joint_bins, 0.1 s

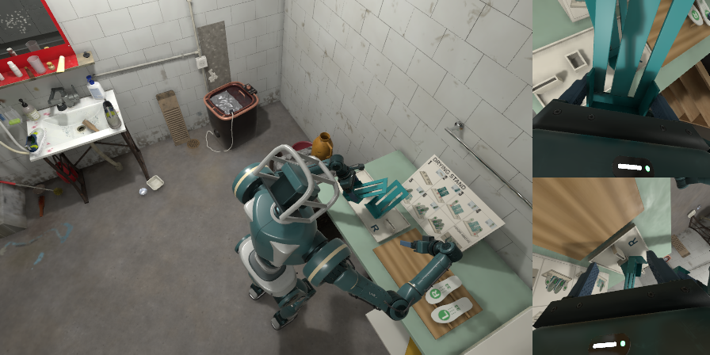R joints 35 48 -13 80 85 -98 136, 498 -349 979, 11 57 -82, -83 51 24, 84. L joints 38 10 -33 101 46 -87 -8, 501 -18 992, 28 -58 -76, -84 -54 10, 94. Torso joints 450. Base. Camera -345 -361 2292, 35 44 -83, 78 -63 0

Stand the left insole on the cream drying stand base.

126 133 128 120 120 132 137 196 130 123 125 122 107 131 146 194 128 128 128 128
